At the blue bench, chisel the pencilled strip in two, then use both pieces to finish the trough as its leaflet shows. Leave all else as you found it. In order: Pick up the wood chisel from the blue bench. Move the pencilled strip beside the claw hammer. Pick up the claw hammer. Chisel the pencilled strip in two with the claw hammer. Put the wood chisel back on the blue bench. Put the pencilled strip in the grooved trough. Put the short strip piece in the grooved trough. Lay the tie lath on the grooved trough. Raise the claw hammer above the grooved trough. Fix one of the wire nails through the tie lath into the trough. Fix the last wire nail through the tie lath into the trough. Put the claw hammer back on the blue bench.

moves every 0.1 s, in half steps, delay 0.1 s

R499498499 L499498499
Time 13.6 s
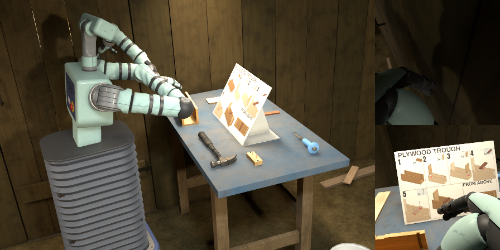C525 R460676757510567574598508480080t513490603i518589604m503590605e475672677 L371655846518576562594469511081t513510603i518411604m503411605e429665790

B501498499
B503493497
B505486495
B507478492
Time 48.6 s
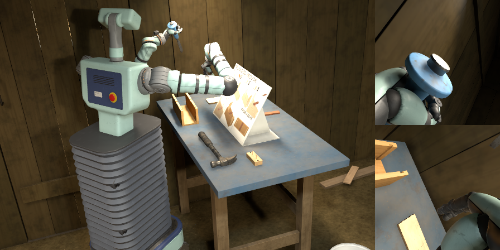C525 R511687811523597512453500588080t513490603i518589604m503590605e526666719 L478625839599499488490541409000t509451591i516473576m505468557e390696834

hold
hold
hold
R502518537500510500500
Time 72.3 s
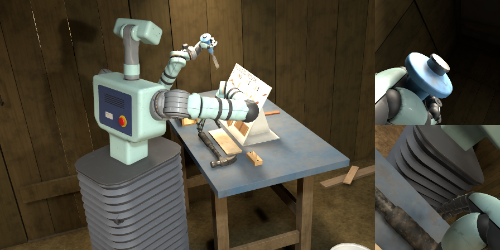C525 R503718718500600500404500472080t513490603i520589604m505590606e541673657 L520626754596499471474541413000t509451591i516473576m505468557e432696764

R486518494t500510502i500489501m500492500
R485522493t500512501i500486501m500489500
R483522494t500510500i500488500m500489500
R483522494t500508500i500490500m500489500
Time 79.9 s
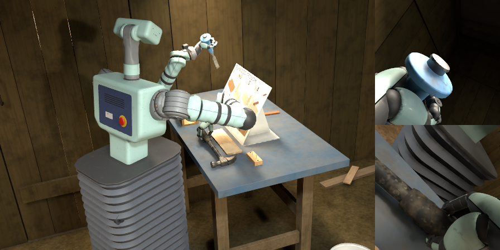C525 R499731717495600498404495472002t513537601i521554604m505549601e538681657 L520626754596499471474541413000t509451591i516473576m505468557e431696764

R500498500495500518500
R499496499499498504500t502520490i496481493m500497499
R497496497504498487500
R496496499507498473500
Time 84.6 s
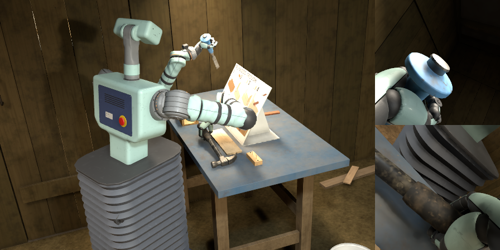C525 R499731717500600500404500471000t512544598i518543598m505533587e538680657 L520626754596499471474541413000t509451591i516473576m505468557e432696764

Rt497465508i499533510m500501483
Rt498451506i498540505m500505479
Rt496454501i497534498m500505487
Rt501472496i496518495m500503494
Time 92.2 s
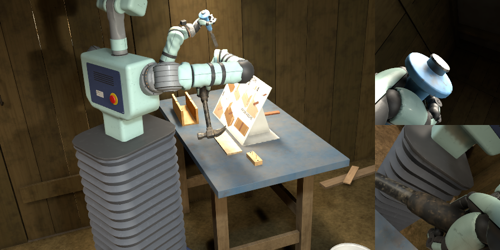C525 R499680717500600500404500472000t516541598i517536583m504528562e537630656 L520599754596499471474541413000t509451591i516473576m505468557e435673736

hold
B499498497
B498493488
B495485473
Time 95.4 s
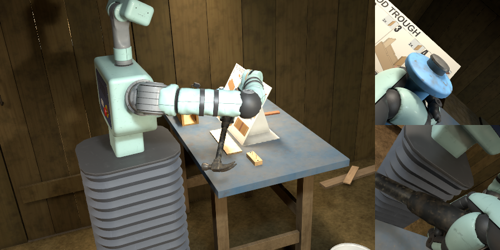C525 R521680645501600500401501513000t516542598i517536583m504528562e531630574 L527679699578510439440486421000t509451591i516473576m505468557e411694719

L489510500e490496510
Le500498506
L499496499
L499496499499500501500
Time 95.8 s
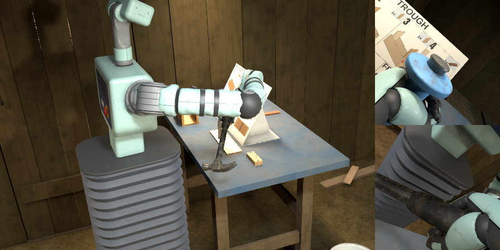C525 R521680645501600500401501513000t516542598i517536583m504528562e531630574 L524682699577511438439485422000t509451591i516473576m505468557e406693720

R499492499500496503500
R506490497513490504500
R510488496523486506500
R510486493527484505500
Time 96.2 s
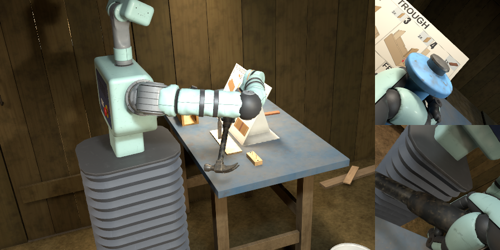C525 R523679645499600509400499508000t516542598i517536583m504528562e531630573 L524682699577510438439484422000t509451591i516473576m505468557e406693720

R509486494528484503500
R510488496527484502500 L496496499
R509486497527486502500
R507484499528486500500
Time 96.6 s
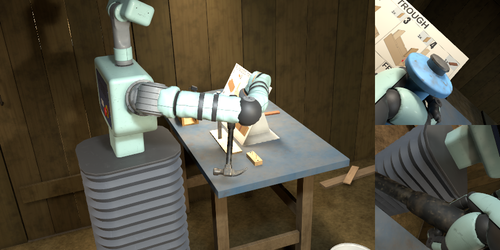C525 R525677645496594533400497495000t516542598i517536582m504528562e530632566 L524682699577511437439484422000t509451591i516473576m505468557e406693720

R507484499527484499500
R507484499528486498500
R506484497528486498500
R504484499528486495500t500526482
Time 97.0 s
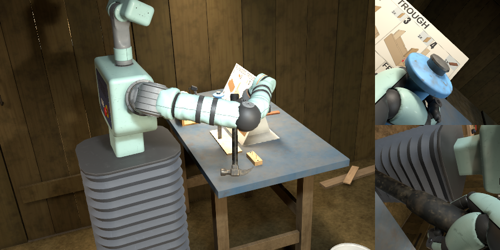C525 R527675646493583555401502484000t516542598i517536582m504528562e528635561 L524682699577511437439484422000t509451591i516473576m505468557e406693720

R503484500528486495500
R504482501528486492500
R504482501528486492500
R501482501528488492500
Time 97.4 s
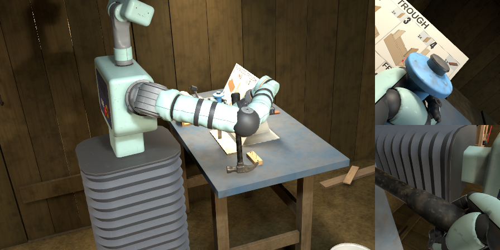C525 R529672647490568573404512475000t514542597i517536582m504528562e527637557 L524682699577511437439484422000t509451591i516473576m505468557e406693720

R500480500530488491500
R500480500530488488500
R500480503528488486500
R500480503528488486500
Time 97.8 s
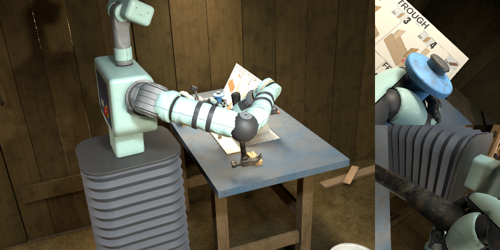C525 R530668648487549586408526471000t513543597i517536581m504528562e525640554 L524682699577511437439484422000t509451591i516473576m505468557e406693720

R499480501530488485500
R497478503530488485500t502525483
R497478503530488485500
R497476503530490482500
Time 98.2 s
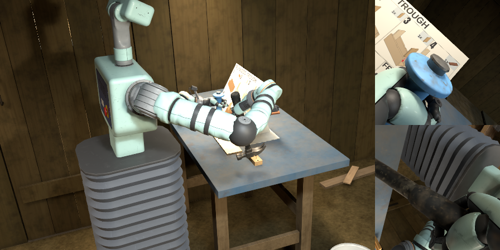C525 R530664649482530594415543470000t512543596i517536581m504529562e524642551 L524682699577511437439484422000t509451591i516473576m505468557e406693720

R494476503530490482500
R494476503529490481500
R494476503530490479500t504524483
R493476504530490479500
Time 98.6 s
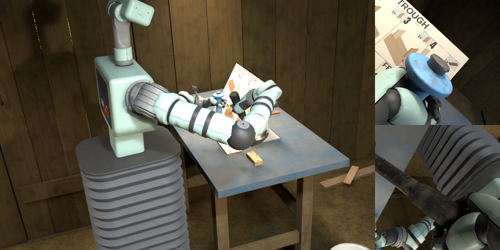C525 R529659650478511597424560475000t511544596i517536581m504529562e522645550 L524682699577511437439484422000t509451591i516473576m505468557e406693720

R491476503529490478500
R491476503530490476500
R491474503530490476500
R490474501529490475500t505524483
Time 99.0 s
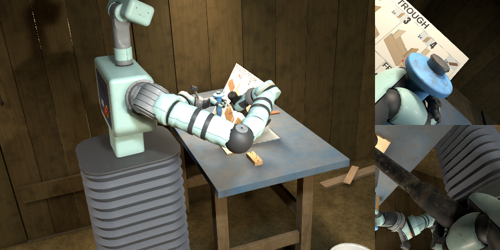C525 R528654651471494595436575484000t511545595i517536581m504529562e521647548 L524682699577511437439484422000t509451591i516473576m505468557e406693720

R490474501529490475500
R489474503529490475500
R489474503529490472500
R487476501529490472500
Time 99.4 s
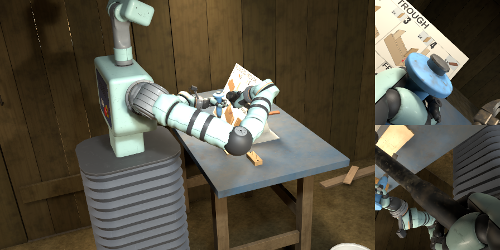C525 R526649651461482590450587496000t511545595i517536581m504529562e520649548 L524682699577511437439484422000t509451591i516473576m505468557e406693720

R486474500529490472500
R484474501529490472500
R484476501527490471500
R484476501529490469500
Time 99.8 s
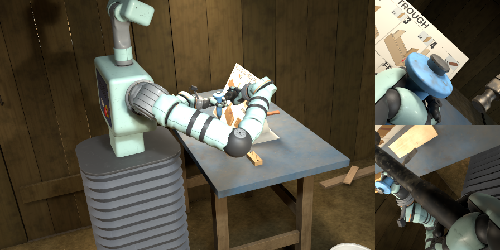C525 R523644651450474583467594510000t511545595i517536582m504529562e519650548 L524682699577511437439484422000t509451591i516473576m505468557e406693720

R483476503529490469500
R483476503526490469500
R482476501526490469500
R482476501526490469500
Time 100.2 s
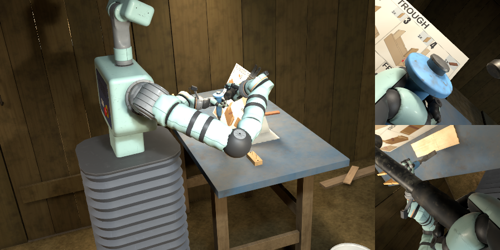C525 R520640651439473574486596524000t511545595i517537582m504529562e519650548 L524682699577511438439484422000t509451591i516473576m505468557e406693720

R480478500526488469500
R479478501525488468500
R477478502526488466500
R477480502525488468500
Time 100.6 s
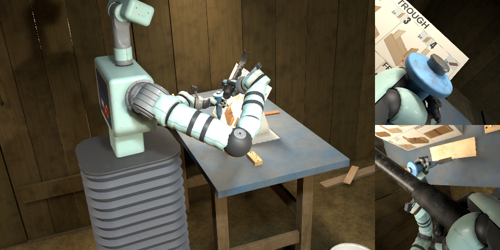C525 R516637651427477564503593537000t511545595i518537582m504529562e520650549 L524682699577511438439484422000t509451591i516473576m505468557e406693720

R477480502525486468500
R477480502525486468500
R477482502525486468500
R477484502523486469500
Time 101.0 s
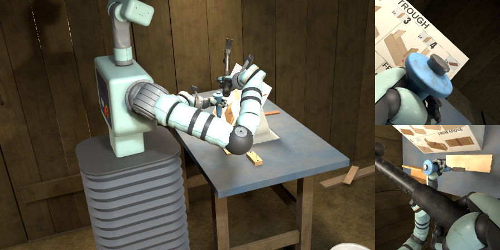C525 R511634652416486553519584551000t511545595i518537582m504529562e521649550 L524682699577511438439484422000t509451591i516473576m505468557e406693720

R480486503519488473500
R487490501
hold
hold
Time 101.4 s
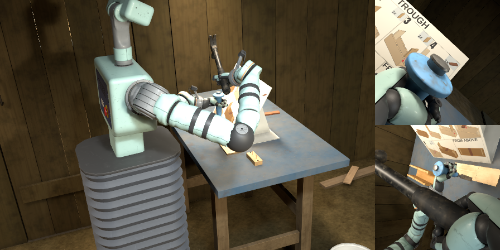C525 R508633652411495546526577559000t511545595i518537582m504529562e522648552 L524682699577511438439484422000t509451591i516473576m505468557e406693720

R499494499511500497500
hold
Rt498512494i499492489m501502493
Rt503522485
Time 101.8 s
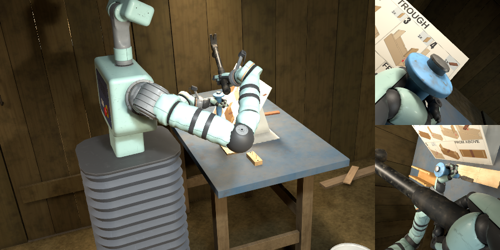C525 R508632652411494546527575560000t511545595i518537582m504529562e522648552 L524682699577511438439484422000t509451591i516473576m505468557e406693720

Rt504524482
R496496499507500499500t504524482i499492492m501501493
R496496499510500499500t504523482i499491493
R496494499511500497500t504523482
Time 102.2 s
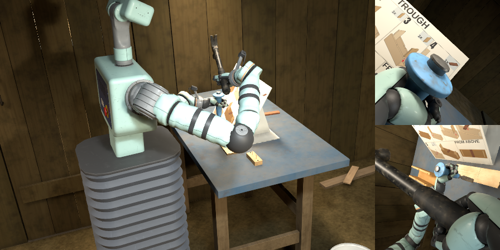C525 R508633652412494546527575561000t512548594i518539579m504529562e522649552 L524682699577511438439484422000t509451591i516473576m505468557e406693720

Rt504522482
hold
hold
hold
L499504499501500499500
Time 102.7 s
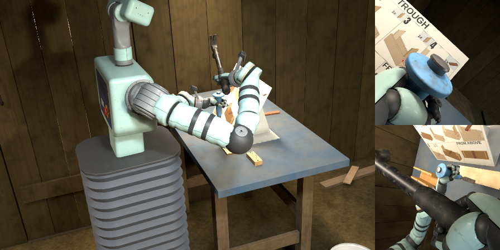C525 R508632652411494546527574562000t512548593i518539579m504529562e521649552 L524682699577511438439484422000t509451591i516473576m505468557e406693720

R499496499509500497500 L499514499503500497500
L497516500
R496494499 L497516500503502500500
L499516499503502500500
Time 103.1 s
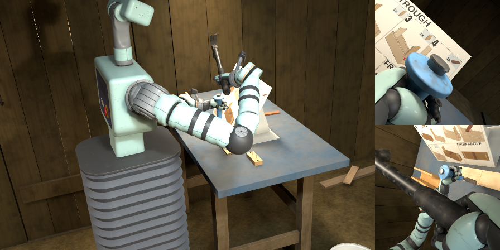C525 R508633652411494546527573563000t512548593i518539579m504529562e521650552 L524686699577510437439485422000t509451591i516473576m505468557e405694719

L499514499503502497500
L497508500501500499500
hold
hold
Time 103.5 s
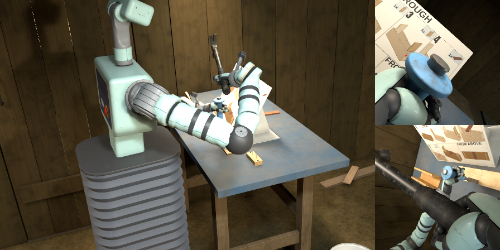C525 R508632652411494546527573563000t512548593i518539579m504529562e521650552 L525689700577510437438487423000t509451591i516473576m505468557e404694719

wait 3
L497498500
hold
hold
L499496499
hold
R496502501506502500500
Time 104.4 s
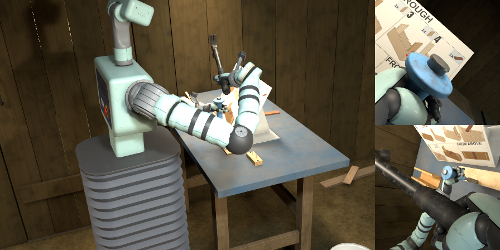C525 R508632652411494546527573563000t512548593i518539579m504529562e521650552 L525689700577510437438487422000t509451591i516473576m505468557e404694718

R489534505494506503500 L499498499500502500500
R480570511483510505500 L497498497497504500500
R476588512479514507500e486524497 L497500497
R477582511480512505500e487524501 L499502499500502500500
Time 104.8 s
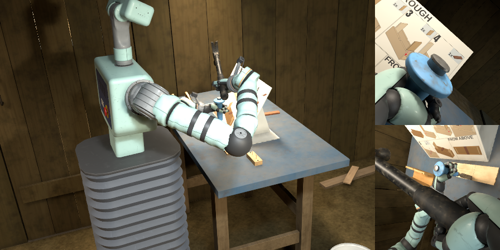C525 R506641654414495550527579555000t512548593i518539579m504529563e520652551 L525689699576510436437486423000t509451591i516473576m505468557e404693720

R486548505490508501500e491516503
R494512503e497506503 L497502500
Re499504501
hold
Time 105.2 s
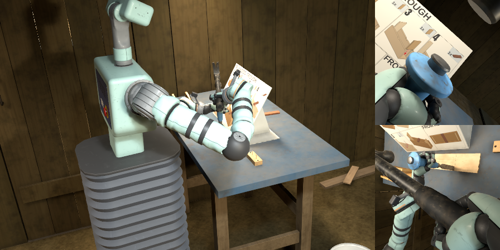C525 R504654656417499556527586542000t512549593i518539579m504529563e518654551 L525689699575510435437486424000t509451591i516473576m505468557e405693720

R497484500511500497500
R497434500530500496500
R497378500550500496500
R499354501559500498500e497518520
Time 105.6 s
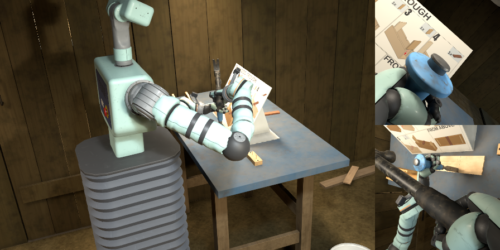C525 R504648656417495556528583549000t513549593i518540579m504529563e518654550 L525689699575511435437486424000t509451591i516473576m505468557e405693721

R499352501561500499500e499524534
R499352501561500499500e504522547
R497386500548502501500e504520544
R497554500489502503500e487514487
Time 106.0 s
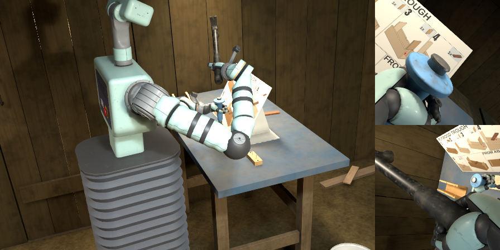C525 R504615656417475550529557577000t513549593i518539579m504529563e520656557 L525689699575511435437486424000t509451591i516473576m505468557e405693721

R497732500425500503500t504521484i499491493e477504444
R499812496395500504500e488492464
R500780494401500501500e508486503
R497550497479500495500t504522484e506490503
